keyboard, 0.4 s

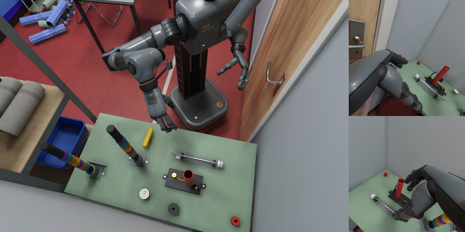R -64 688 347, 39 92 -3, -1 -3 -100, 75, tips 16 1 124, 28 92 125, 6 93 125, -13 40 66. L 191 787 575, -61 50 -62, -70 3 71, 96, tips 17 13 122, 29 -106 123, 6 -107 125, -18 -107 121. Base. Camera 1051, -7 89 45, 100 8 0

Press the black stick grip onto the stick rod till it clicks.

R> d5 w1 q1
